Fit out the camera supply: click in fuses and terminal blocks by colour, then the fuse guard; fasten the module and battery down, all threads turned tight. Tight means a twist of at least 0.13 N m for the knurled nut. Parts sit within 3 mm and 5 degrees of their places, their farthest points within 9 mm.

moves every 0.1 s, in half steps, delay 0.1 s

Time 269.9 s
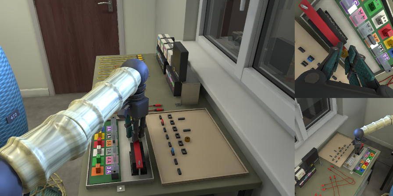C531 R490633412499600500431500573016e441571302

R498500502500574500500e498490500
R498500502500598500500
R498500502500604500500e496480503
R498500502500606500500e496482503
R498500502500606500500e496480503
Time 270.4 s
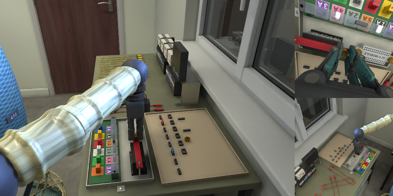C531 R490633412499600500499500600016e441567303

R498500502500606500500e497478505
R498500502500604500500e497478505
R498502502500606500500e497478507
R498502502498606500500e497476507
R498502502500606502500
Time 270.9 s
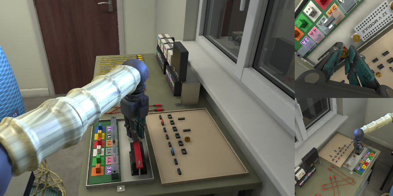C531 R490633412499600500583501555016e440561304

R498502502500606502500e495474505
R498502502500606500500e497480507
R498502502498604500500
R498502502500606502500e495474509
R498500502500606500500e495476507
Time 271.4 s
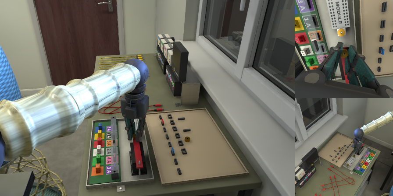C531 R490633412499600500592501461016e439554306

R498500500500606500500
R498500502500606500500e494470511
R498500502500604502500
R498500502500606502500e492468514
R498500502500606500500e492468514
